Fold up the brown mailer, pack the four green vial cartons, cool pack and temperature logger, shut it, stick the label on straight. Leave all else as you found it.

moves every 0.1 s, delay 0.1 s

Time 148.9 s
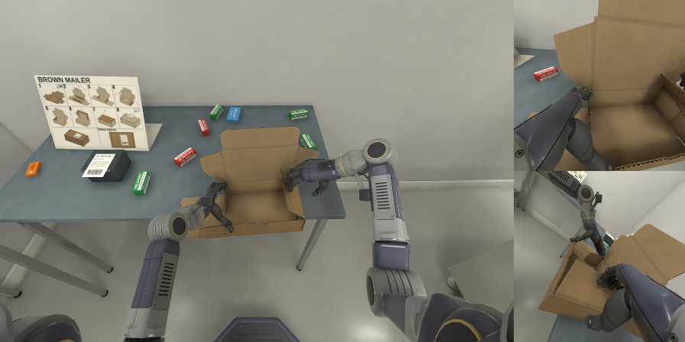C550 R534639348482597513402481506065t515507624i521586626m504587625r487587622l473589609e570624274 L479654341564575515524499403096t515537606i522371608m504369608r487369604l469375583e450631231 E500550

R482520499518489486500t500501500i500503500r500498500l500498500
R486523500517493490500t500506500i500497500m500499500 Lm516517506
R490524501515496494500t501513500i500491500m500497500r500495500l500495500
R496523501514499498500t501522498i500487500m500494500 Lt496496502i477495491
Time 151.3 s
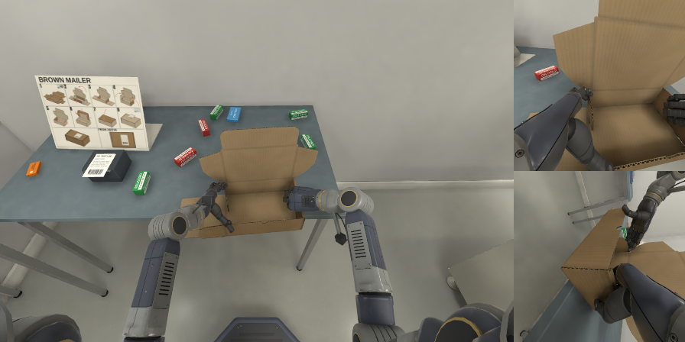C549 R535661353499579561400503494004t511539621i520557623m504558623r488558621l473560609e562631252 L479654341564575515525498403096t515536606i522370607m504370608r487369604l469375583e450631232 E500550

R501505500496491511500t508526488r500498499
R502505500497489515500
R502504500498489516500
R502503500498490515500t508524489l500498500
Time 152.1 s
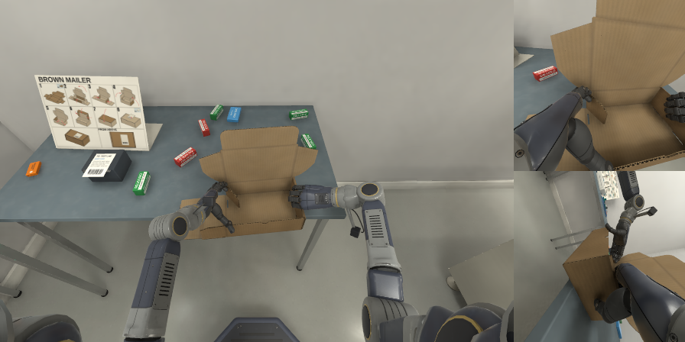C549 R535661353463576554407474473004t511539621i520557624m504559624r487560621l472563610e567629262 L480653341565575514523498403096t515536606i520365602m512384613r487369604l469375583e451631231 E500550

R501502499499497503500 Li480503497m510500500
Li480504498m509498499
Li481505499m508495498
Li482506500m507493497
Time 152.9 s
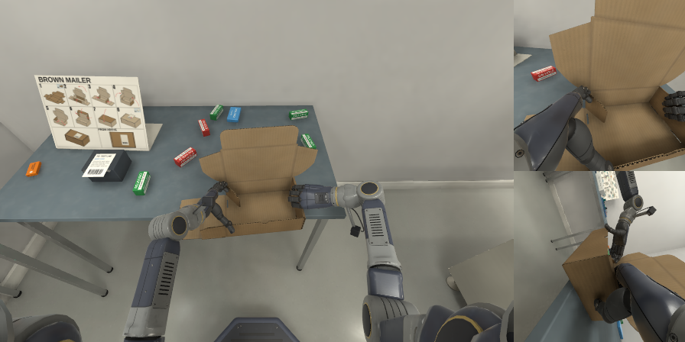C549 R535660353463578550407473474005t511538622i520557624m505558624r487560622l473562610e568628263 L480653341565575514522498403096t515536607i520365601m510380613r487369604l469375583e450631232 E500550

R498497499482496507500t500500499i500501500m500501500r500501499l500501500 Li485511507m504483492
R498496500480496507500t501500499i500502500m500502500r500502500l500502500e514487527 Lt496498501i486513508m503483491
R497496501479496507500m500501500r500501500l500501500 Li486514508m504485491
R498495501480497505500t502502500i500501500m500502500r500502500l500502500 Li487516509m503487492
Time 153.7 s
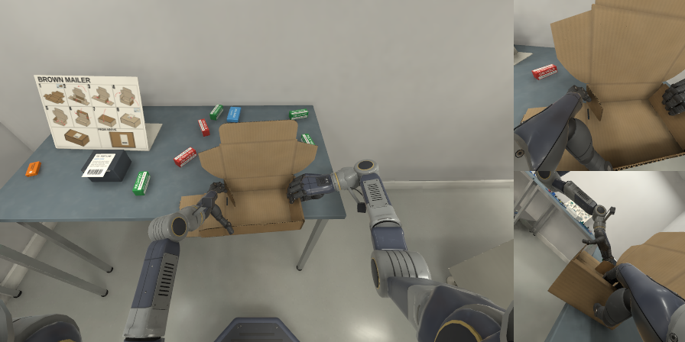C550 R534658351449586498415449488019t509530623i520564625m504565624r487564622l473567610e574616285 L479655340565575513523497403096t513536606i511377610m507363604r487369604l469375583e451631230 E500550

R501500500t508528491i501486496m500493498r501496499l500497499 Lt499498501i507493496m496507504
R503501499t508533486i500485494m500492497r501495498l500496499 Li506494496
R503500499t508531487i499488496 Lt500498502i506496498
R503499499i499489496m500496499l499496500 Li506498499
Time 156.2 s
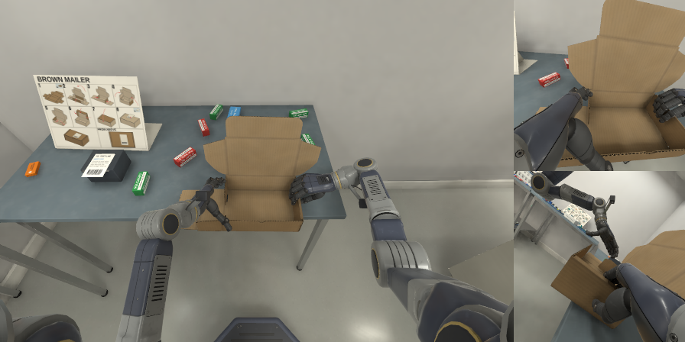C550 R535658350449586494415449490011t514535622i521562624m504561624r488561621l473568609e574615286 L479641336565575514524498403096t514536607i521371607m504370608r487369604l469375583e451631230 E500550

Rm500502499l500502500
Ri500501500
Rl500499500
hold
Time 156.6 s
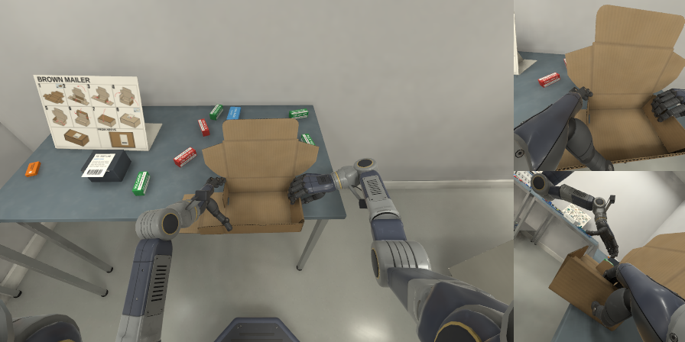C550 R535658350448585494415448490019t514532622i522566624m504565624r488565622l472572609e574615286 L479641336565575514523498403096t515536606i521371607m504370608r487369604l469375583e451631230 E500550

hold
R500499498t500502499i500499500 L499500498
Rt500503499m500498499
Rt501495502i500503501m500502501r500501500l500497500
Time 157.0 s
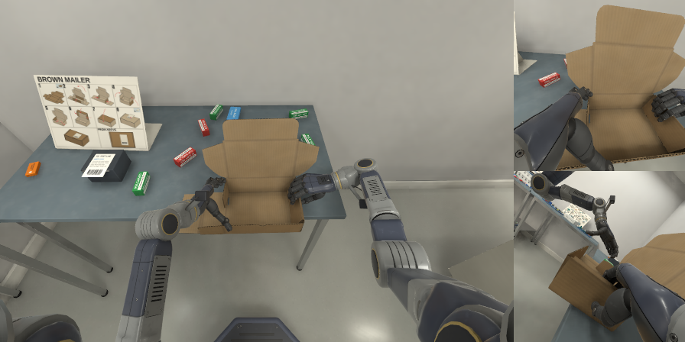C550 R535658350448585494415448490020t514531622i522567624m504565624r488565622l472572609e574615286 L479641336565575514523498403096t515536606i521371607m504370608r487369604l469375583e451631229 E500550

Rt502498502i499501501m500501501r500499500l500494500
Rt502504500i499498500m500499500l500495500
Rt501507499r500499500
Rt500505499l500498500
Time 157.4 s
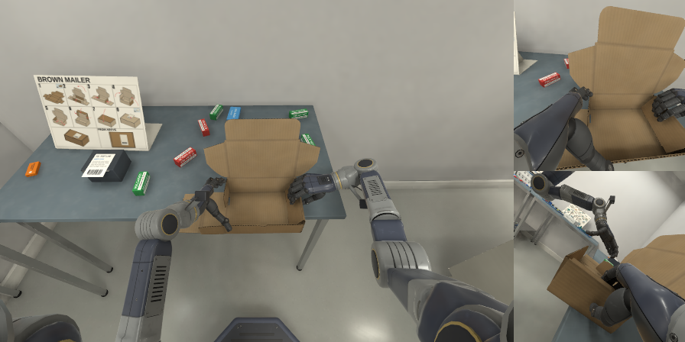C550 R535658350448585494415448490023t515529623i521568625m504567625r488566622l472566609e574615286 L479641336565575514523498403096t515536606i521371607m504370608r487369604l469375583e451631229 E500550

Rt499502500i500499500 L500499499
Rt499501500i501500500m500499500
Rt499501500 Li500501501
Lt500496505i500506506m500503503r500501501
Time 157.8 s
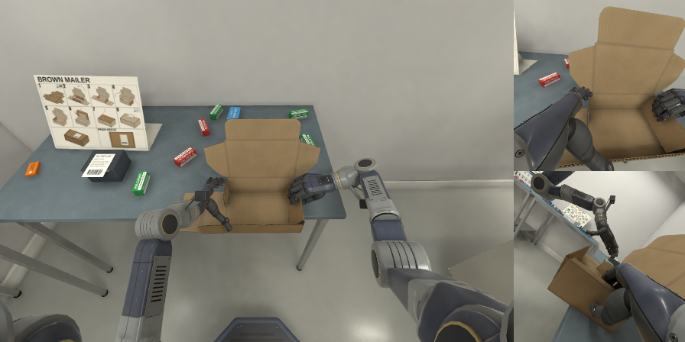C550 R535658350448585494415448490024t514529624i522568625m504567625r488566622l472565609e574615286 L479641336565575514523498403096t515536606i521371607m504370608r487369604l469375583e451631230 E500550

Ri499500500 Lt501489511i500511511m500511510r500507506l500503504
Lt500482513i500517513m500515512r500511510l501509510
Lt501482511i500516510m500516511r500520514l502516516
Ri500499500 Li500513507m500511507
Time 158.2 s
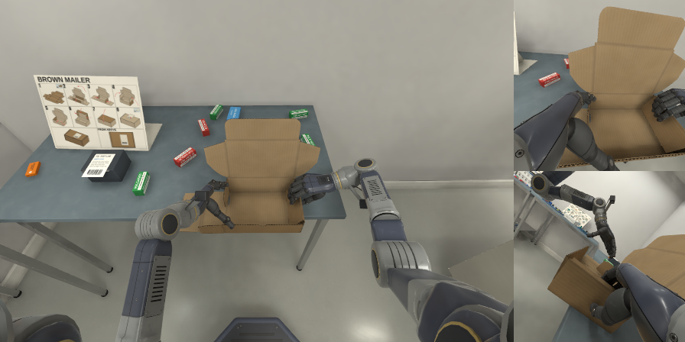C550 R535658350448585494415448490024t514528624i521569625m504567625r488566622l472565609e574615286 L479641336565575514523498403096t515522618i521385620m504382619r487378612l470381591e451631230 E500550

Lt500493503m500509505r500511506
Rt500501500 Lr500505503l501506504
hold
Rt500502500i500499500m500498500 Lt500501500i500497499
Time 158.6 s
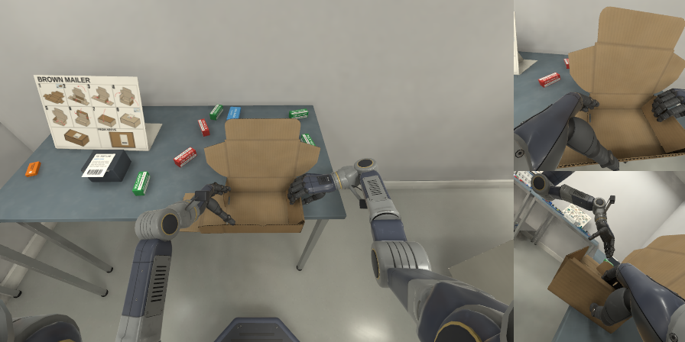C550 R535658350448585494415448490024t514528624i521568625m504567625r488566622l472565609e574615286 L479641336565575514523498403096t515512623i521396625m504393625r487392621l472395602e451631230 E500550

Lt500507498i500490496m500496498r500499499
Lt500515492i500482490m500489493r500492495l499495497
Rm500498499 Lt502519488i500480485m500483488r500485490l498487491
Lt501516488i500485488m500482487r500484489l498484487
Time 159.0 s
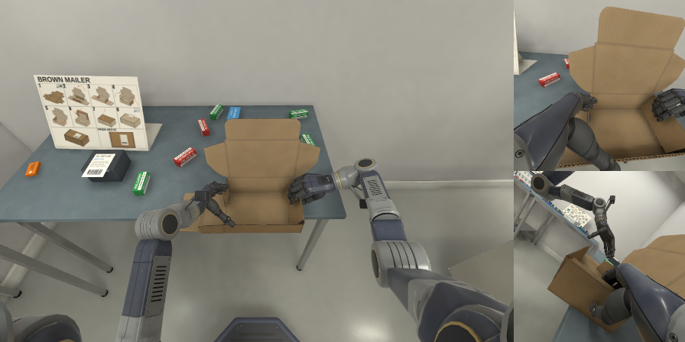C550 R535658350448585494415448490024t515528624i521568625m504567626r488566622l472565609e574615286 L479641336565575514523498403096t516523618i521383619m504386621r487388619l472394601e451631230 E500550

Lt498510491i500491491m500488491r500485488l498485486
Lt498504495i500496495m500493494r500490492
Lt499502497l499494493
hold
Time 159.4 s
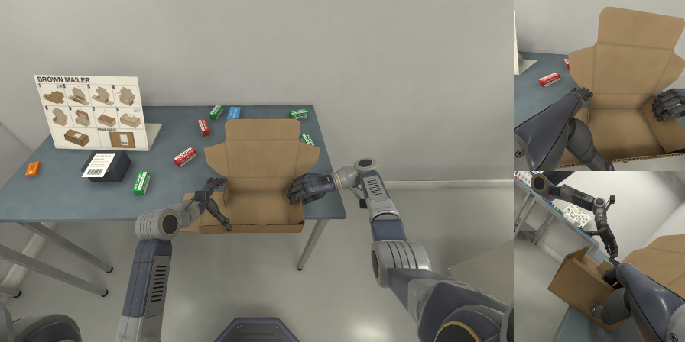C550 R535658350448585494415448490024t515529624i521568625m504566625r488566622l472565609e574615286 L479641336565575514523498403096t515536607i521371607m504370608r487370605l469376585e451631230 E500550

Rt500501500 L498507504502499500500
L495521513505498501500
Rt501500500 L496526514505501501500
Rm500499500 L502519507502506500500
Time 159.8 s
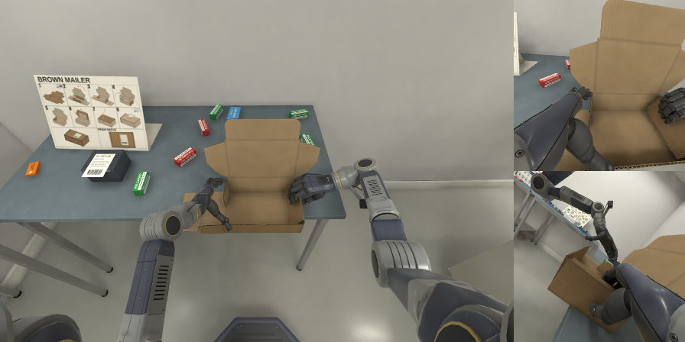C550 R535658350448585494415448490024t515528624i521568625m504566625r488566622l472565609e574615286 L478648340564574518523503403096t515537606i521371607m504369608r487369605l469375583e451631230 E500550

L504511502499507499500
L502508500498504499500
Rt500499500i500501500 L501508499497501500500
L500507499497500500500
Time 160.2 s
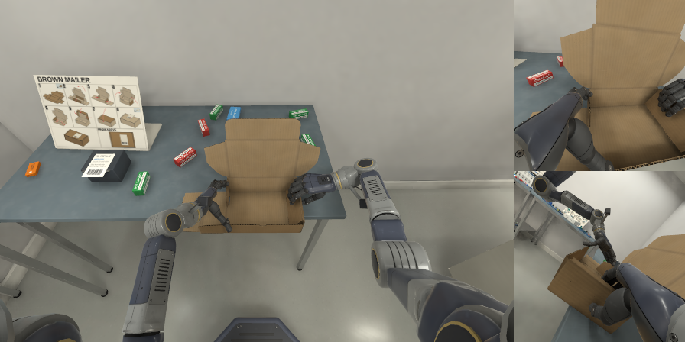C550 R535658350448585494415448490025t515528624i521568625m504567626r488566622l472565609e574615286 L479653341566574512517500401096t515537606i521370607m504369608r487369605l469375583e451632232 E500550

L500506499
hold
Ri500499500 Lm501501501
Lt498497503r500504504l501504504
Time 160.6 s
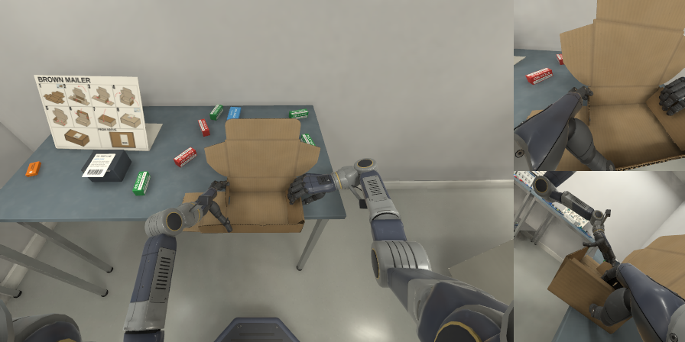C550 R535658350448585494415448490026t515527624i521569625m504567626r488566622l472565609e574615286 L479653341566574511517499401096t517537606i523370606m504369607r487369605l469375583e451632233 E500550

Lt498491507i498506504m500504502
L501503499499500500500t498481512i497511507m500507504
Lt499474514i497515508m500510504
Lt499475512i498513506m501509504r500503502l501501502
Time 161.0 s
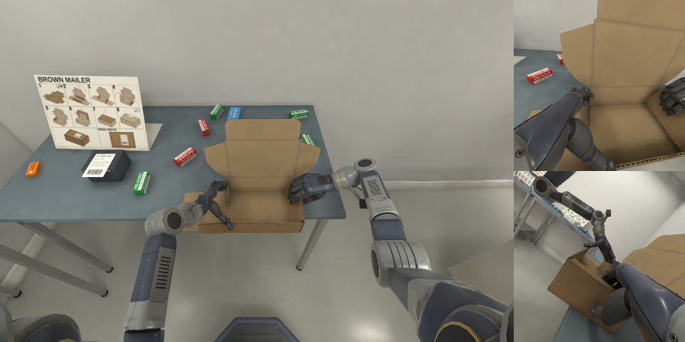C550 R535658350448585494415448490026t515527624i521569625m504567626r488566622l472565609e574615286 L479653341566574511517499401096t518529612i523376611m503372609r487373609l470379587e451632234 E500550

L502506498t498483508i498507503r500504503l501502503
Lt497492504i498501501m502503502l501503504
Lt496498501i498497499m501501501
Lt496504498i498495498m501499501
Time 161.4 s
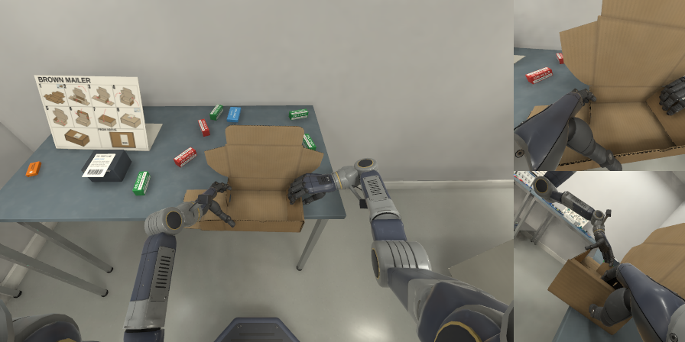C550 R535658350448585494415448490027t515526624i521569625m504567626r488566622l472565609e574615287 L479653341566574510517498401096t520518619i523384615m503376611r487377611l471381590e450632234 E500550

L501505499t496508496i498496499m501501502r500502502l501502502
Lt497505498i498498501m502503504r500504503l501503503
Li498501502r500505503l500503503
Lt499498501m502505504l500503502
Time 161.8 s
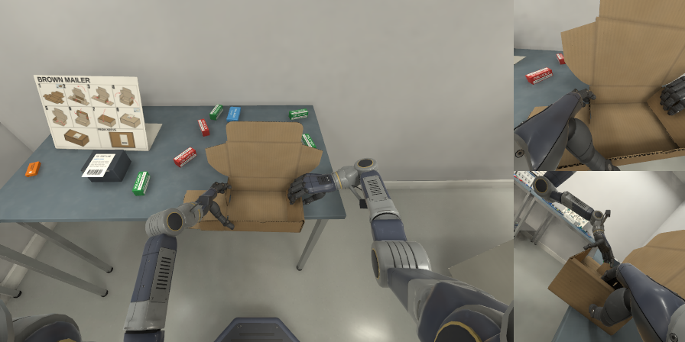C550 R535658350448585494415448490027t515526624i521569625m504567626r488565622l472565609e574615286 L479654341566574511517499401096t516524616i524379614m502374612r488380614l472384593e450632233 E500550

Li497503501m501506503r500503502l500502502
hold
hold
Lt499498501
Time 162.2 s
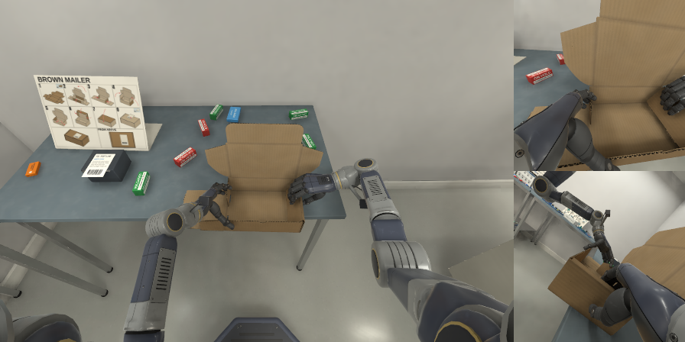C550 R535658350448585494415448490027t515526624i521569625m504567626r488565622l472565609e574615286 L479654341566574511517500401096t516524616i524382615m502376614r488384616l472386595e450632233 E500550

R499499499m500499500
R499498499t500501500m500499500 L500504498
R499499498504502497500t500499500i500502500m500501500r500502500l500502500 L500505498t499498501i497501501m502505503l500501501
R497500497511505492500t500498500i500503500m500503500r500503500l500503500 L500506498
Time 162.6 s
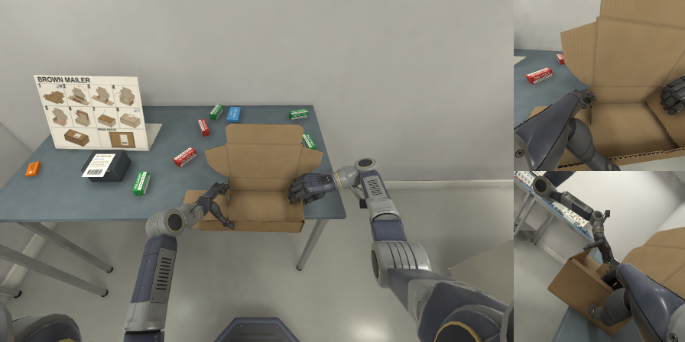C550 R535658350449586495415449490028t515525624i521569626m504567626r488565622l472565609e574615286 L479654341566574511517500401096t516522617i524382616m502376614r488384616l472386596e450632233 E500550

R494501496517508487500t500496500i500504500m500504500r500504500l500505500 L501506498r500501500
R493502497520510485500t500496500i500504500m500504500r500504500 Lt499497501i497501501m502505503r500502501l500501501
R493503497521510485500t500497500
R493503497522509485500t500498500 Li496501501
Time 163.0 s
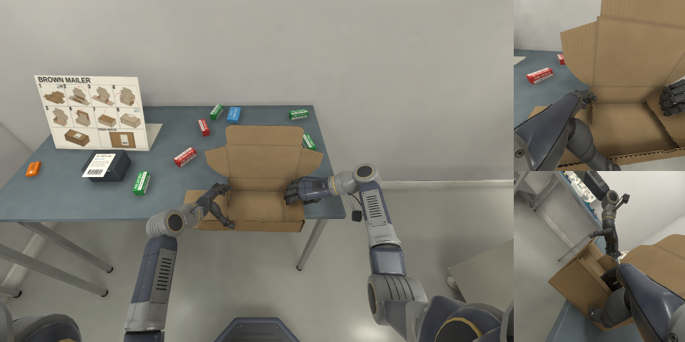C550 R533659350467591524406469490037t515521624i521574626m503572626r488570622l472570609e572624272 L479654342566574512517500402096t517521617i525383617m502377615r488385617l472388597e450632233 E500550

R493503498522509484500 Lt498498502i496502501m502505503l500501501
R493504498521510484500 Lt498498502r500501501
R494503498519509487500r500502500l500505500 Lt499498501m502505502l500501501
R497503498512505493500t500507499i500497499m501497499r500496500l500499500 Lt499499500i496500500r500501501l500501501
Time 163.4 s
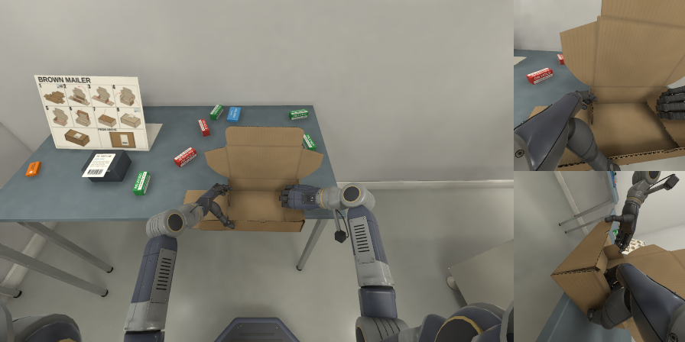C550 R532660351493583555400493499041t516518625i521575626m503572626r488571622l472570609e563631254 L479654342566574512517500402096t516521618i525385618m502378617r488386618l472389598e451632233 E500550

R501503499506501498500t500515498i500494499m501495499 Lt499500500
R503504500504500499500t501527494i500489498m500493498 Lt499501499i496499500
R503504500505500500500t503536488i500483496m500492497 Lt500501499
R502504500505499500500i499484496 L501505498t500501499m502504502
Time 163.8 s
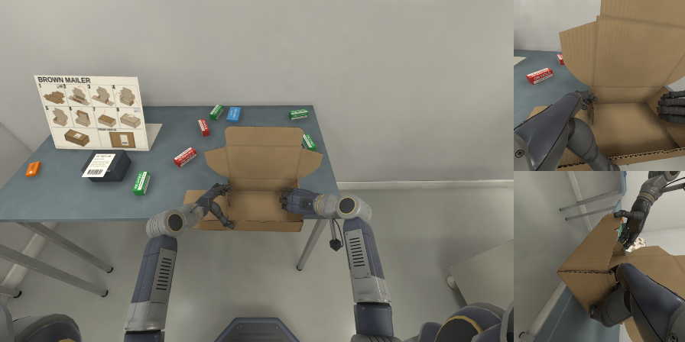C550 R533661351499576565400497501017t515533622i521566624m504565624r488567622l472569609e558632245 L479655342566575512518501402096t515521617i526383618m502378616r488387618l472390598e450632233 E500550

R501504499504499500500t503524490i499485495m500492498r500496500l500496500 Lt500501500
R500503499503499500500t502517494i499488497m500493499r500495500l500495500 Li495501500
R501503499503499500500t502517493i500489497m500493499r500495500l500495500 Lt500501500
R502504499t503519492i500488496m500493498r500496500l500496500
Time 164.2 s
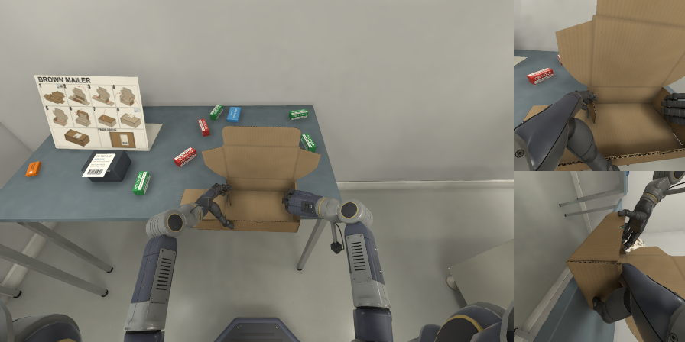C550 R534662351499573569400498501004t516541620i520559623m504560623r488562622l472565609e558632244 L479655342566574512518501402096t515523617i526382617m501378616r488387618l472390598e451632233 E500550

R502504500500500500500t503520491i500487495m500492497r500496500l500496500
R502503500494502497500i499486495 Lm503505502
R502501500490503495500t503520491m501491497r501494498l500498500
R502501500491502497500t503520491r501493497l500498500
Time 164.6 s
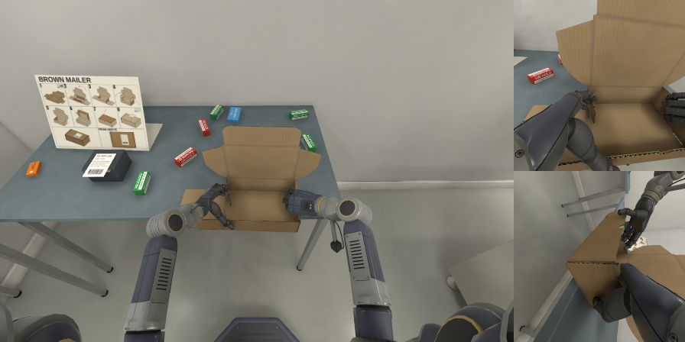C550 R535662351503577564400501503004t515541621i521559624m503560623r487560622l472561609e559632245 L479655342566574512518501402096t515523617i526382617m501378616r488387618l472390598e451632233 E500550

R503502500495500501500t503521491i500485495m501490497
R505502500497495508500t503522490i500485494m501490496r500496498l500498500
R507501500499491513500
R507500500500490515500t503523490i499484494m500489496l500497499
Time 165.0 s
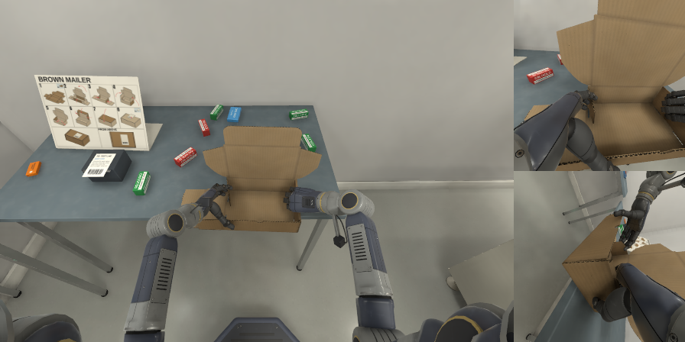C550 R535661351495581559400496498003t516540621i521559624m504559624r488559621l472560610e561632249 L479655342566574512518500402096t516523617i526382617m501378616r488387618l472390598e451632233 E500550

R506500500500490515500
R505499500500490515500 Lm503504502
R505498500500492513500
R502498499500495508500t504525489i500487494r500497499l502495499
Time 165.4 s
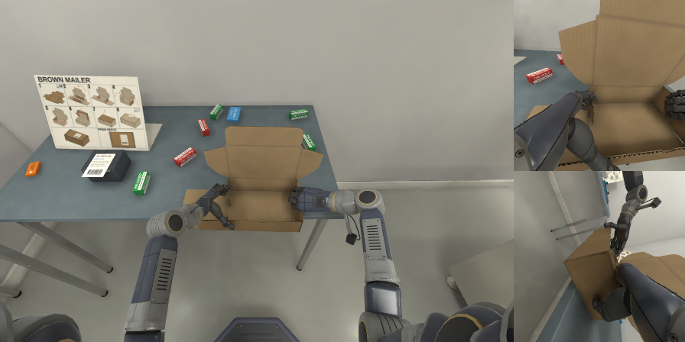C550 R536661351472577557404477484004t515538622i520557624m503557624r487558621l472560610e565631254 L479655341566574512517500402096t516523617i526383617m501379617r488387618l472390598e451632233 E500550

R500498498t504527488i500489495r500499500l502496499
hold
hold
R498497497497496506500t503524490i499492497m501492495r500498499l501496499
R498496497493496508500t502516494i499495498m501495496r500499500l500497499e511496512
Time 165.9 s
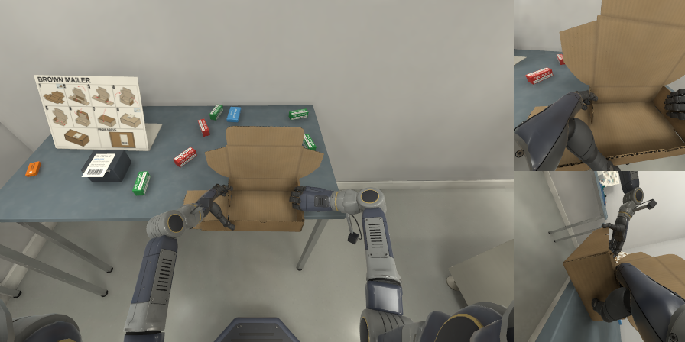C550 R536661351471577556404475484004t515537623i521556623m503556624r487558621l472560610e566630256 L479655341566574512517500402096t516523617i526384618m502380617r488387618l472390598e451631233 E500550

R498495498488496509500t501506498i500498499m500498499l500499500
R498494499484496509500t501501499i501501500m500501500r500501500l500501500
R498494499482496509500t501500499i501502500m500503500r500503500l500502500
R499495500481497508500t502503499i500501500m500501500r500502500l500501500
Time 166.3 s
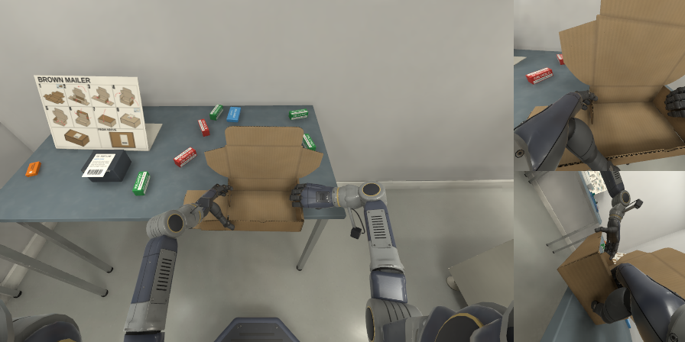C550 R535660350463583542407465486009t514533624i521557623m503556624r487558621l473561610e569628262 L479655341566574512517500402096t515523617i526383617m502380617r488387618l472390598e450632233 E500550

R499495500481497508500t502503499i500501500m500501500r500502500l500502500
R499495500481498507500t502500499i500505500m500507500r500506500l500506500
R501496501482498506500t502499500i500508501m500508501r500506500l500508499
R502498501484498506500t502505500i499501501m501500501r500495500l500495499
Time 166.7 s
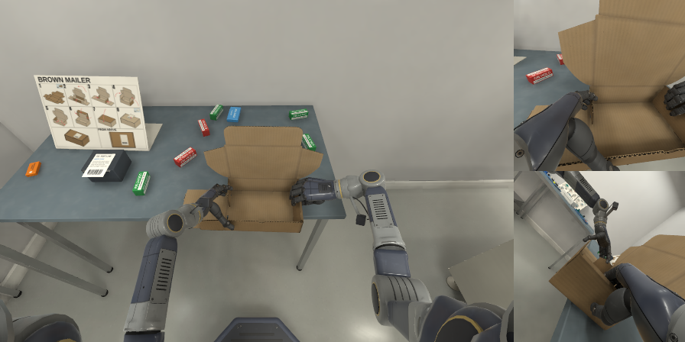C550 R535658349452587515412453494017t514529624i522561624m503561624r487562621l473565610e573623272 L479655341566574512517500401096t515523617i526383617m502380617r488387618l472390598e450632233 E500550

R502499500490499504500t502519495i499489497m501491498
R503499500t503531489i499481494m501486496r501495498
R503499499t505535485i499485494r501494498l500497499
R503499499i499490497m500495498l500495499
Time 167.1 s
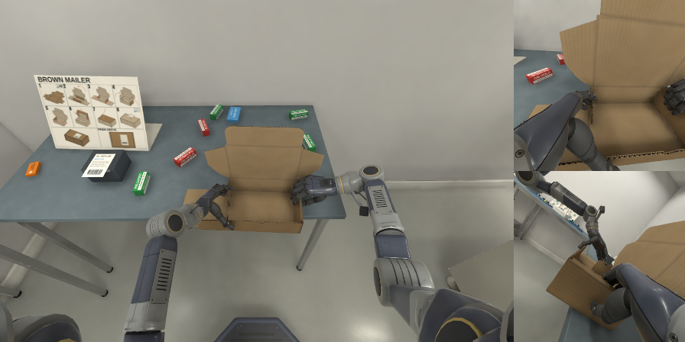C550 R536658349448585500415448500009t515533623i521556623m504556623r488559621l473564609e575620278 L479655341566574512517500401096t515523617i526383617m502379617r488387618l472390598e450632233 E500550

R503498500t504531486r500498500
R503498500t504531486i500490497m500495499r500498499l501496499
R501499498i500489496r500497499l501495499
R499499497m500495498l501496499
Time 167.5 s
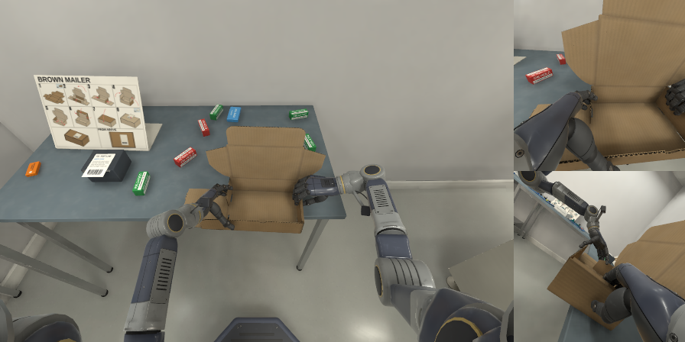C550 R537658349449586500414449499008t515534623i520557623m504556624r488557621l472564609e576620278 L479655341566574512517500401096t515523617i526382617m502379617r488387618l472390598e451632233 E500550

R498503497
R499507498
R499509499 Lt500501499i495500499m502503501r500494495l500494495
R499513499 Lm502503501
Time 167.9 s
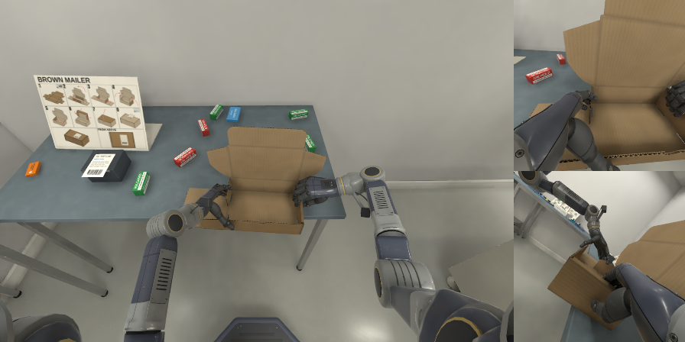C550 R536659349449586501414449500007t515534623i520557623m504556624r488557621l473563609e575620278 L479655341566574512517500401096t515523617i526382617m502378617r488387618l472390598e450632233 E500550

R498516499l500497500
R498518499498501501500t504530486i500487495m501494497l500499500 Lt500499501i496501501r500498499
Lt500501500i496500501
R497517498 Li496501501m502505502
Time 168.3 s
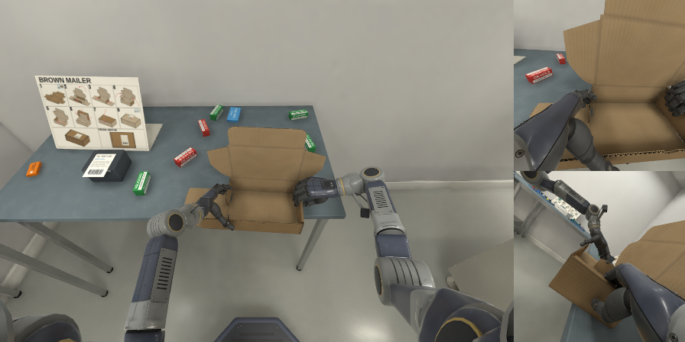C549 R537660350449586502414449499006t516537622i521559623m504557624r487558621l473566609e575620280 L479655342566574511517500401096t515524616i526381616m502377616r488381614l472384594e451632234 E500550

Rl500498500 Li495502501m503506503
Li494502501m503507503
hold
Li493502501m504508503
R497515498t503525489i498487496m500493497l499498500 Li492502500m504509503
R497508497t502522491i499488497m500494498r501497499
R498501497t502516494i499491498m500496498r500498499l500498500 Li491502500m505510503
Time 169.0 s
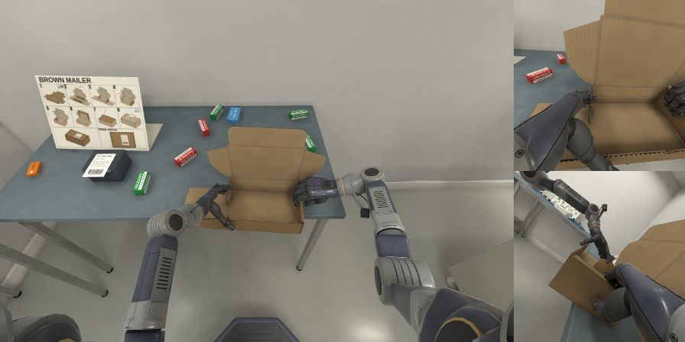C549 R537660350449586502414449500006t516538622i521559624m504557624r487558621l473568609e576620280 L479655342566574512517500401096t515525616i525382617m502378617r488380614l472384593e451632234 E500550

R498500497t501506498i500497499m500498499r500499500l500499500 Lm505510503
R499500497t501500500i500501500m500501500r500501500l500501500 Li490501500
R499499497t501499500i501503500m500502500r500502500l500503500 Li489500499m506510503
R499498498t501499500i501503500m500504500r500504500l500504500 Lt500499500
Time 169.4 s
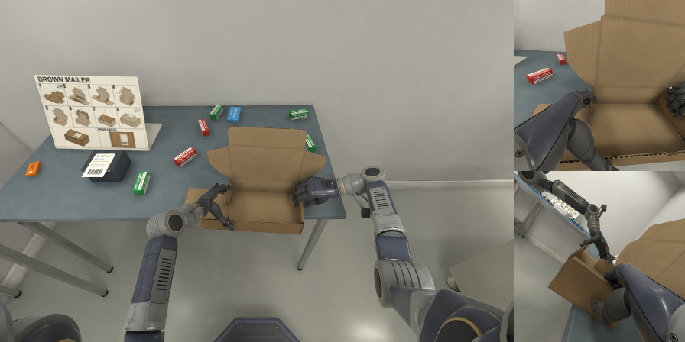C550 R537659348449586501414449501010t515535623i521561624m504559625r487559622l473569609e575620278 L479655342566575512517501402096t515525616i524383617m502379617r488380614l472384593e450632233 E500550

R499498499t500498499i500504499m500504499r500504500l500505500 Lt500499500i488499499
Rt500494501i500507501m500508500r500508500l500502500 Lm507511504
Rt500492501i499509501m500508500r500506500l500499500 Li487499498m508511504
Rt500492501i499508501m500507500
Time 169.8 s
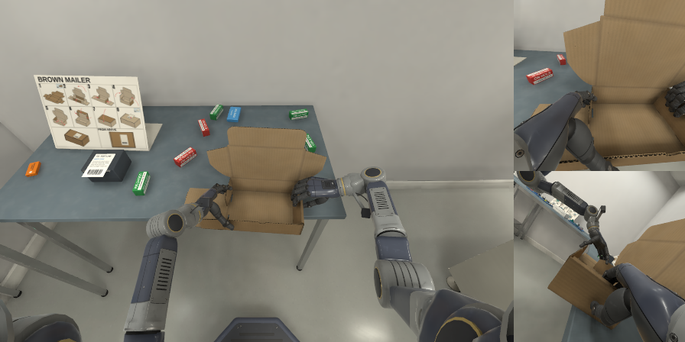C550 R537659348448585500415448501022t516530623i522568624m504567625r487567622l473573609e575620278 L479655342565575512517501402096t515525616i524383618m501379617r488381614l472384593e450632233 E500550

Rt499496501i499503501 Li487499498m509512504
Rt499499501i500498500m500499500 Li486498498
Ri500495500 Li486498497m510513503
Rt500503500m500497500l500496500 Li485498497
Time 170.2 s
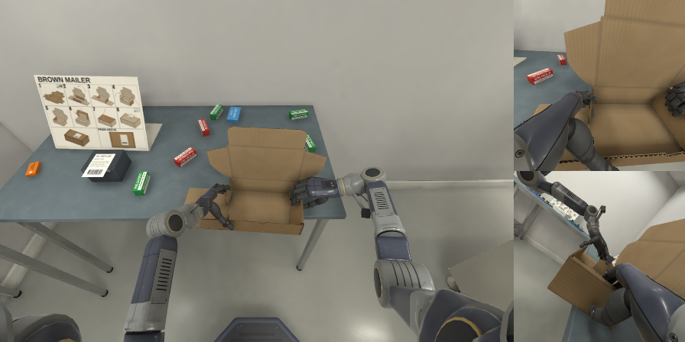C550 R537659348448585500415448501031t515525624i521571625m504570625r487570622l473571609e575620278 L479655342565575512518501402096t515525616i523383617m501379617r488381614l472384593e451632233 E500550

R498499501500503500500t500505500i500501500m500496500l500495500 Lm511513504
R496499502500506500500i500501500m500496500l500495500 Li484498497m511514504
R498499501t500504500m500496500l500501500 Li484498496m512514504
R501499500t500499500m500495500 Lm512515504
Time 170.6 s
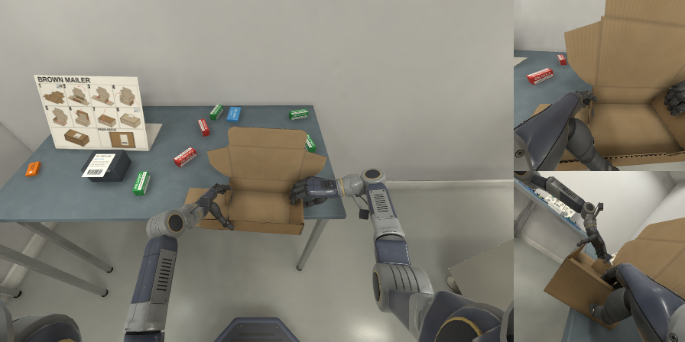C550 R536658349448585503415448505027t515527625i521571625m504567625r487569622l473568609e574621276 L479655342565575512518501402096t515525616i523383617m501379617r488381614l472384593e450632233 E500550

R502499500500501500500t501506499i500497500m500499500r500499500l499499500 Li483498496
R502499499t502519494i500490498m500496498r500497499l499499500 Lt499501500i483497496m513516504
Rt503531488i500484496m500493497r500496499l500498500 Li482497496
R500499499t503531486i499485495m500491496r500496499l500497499 Lm514517504
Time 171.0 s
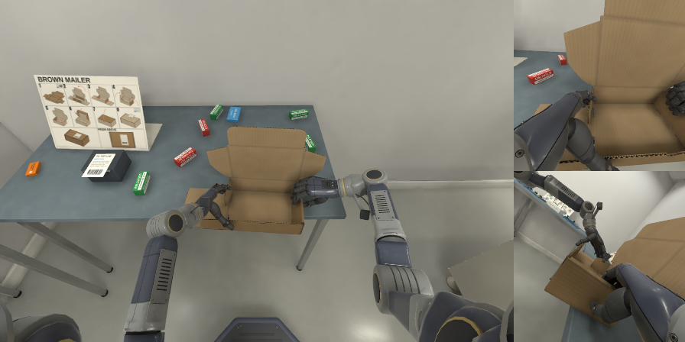C550 R537658349448585503415448506017t515533623i521565624m504565625r487567621l473570609e574622275 L479655342565575512518501402096t515525616i523383617m501379617r488381614l472384593e451632233 E500550

Rt503529487i499489496m500491497r501497499l500495499 Li482497496
Ri500492498m500495499r501497500 Lt501500500m515518504
R499498500i500493498r500498500 Li481497496
Rl501495500 Lt501499500m515519504
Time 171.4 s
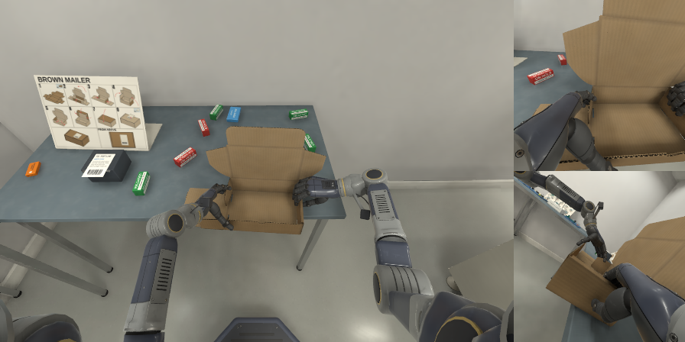C550 R537658349449586503414449505008t515536623i521559623m504559623r488563621l473570609e574622275 L478655342565575512518501402096t514526616i523383617m501379617r488381614l472384593e450632233 E500550

R499499500t503529487i499491497m500495499r500498500 Li480497495
R499502500 Li480497495m516519504
R499506500r500498500 Lm516520503
R498509500r500497499 Li479496494
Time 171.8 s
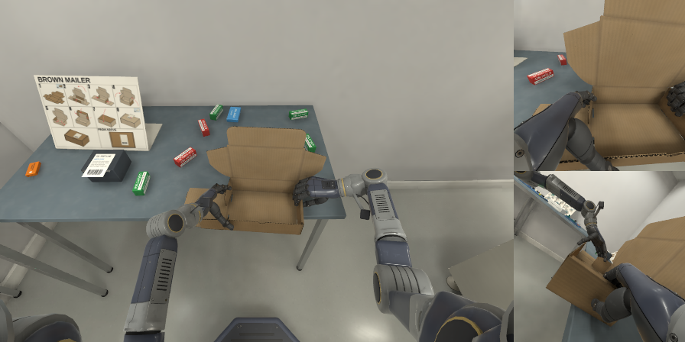C550 R537659349449586503414449505007t515536623i520559623m504558624r488561621l473570609e574622275 L478655342565575512518501402096t515525616i523382617m501379617r488381614l472384593e450632233 E500550

R498510500l500495500 Lm517521503
R498513500i500491497
R497516500499501501500t504529486i500489496m500494497l500498500 Li478497494m517523504
R497516499 Lm518523504
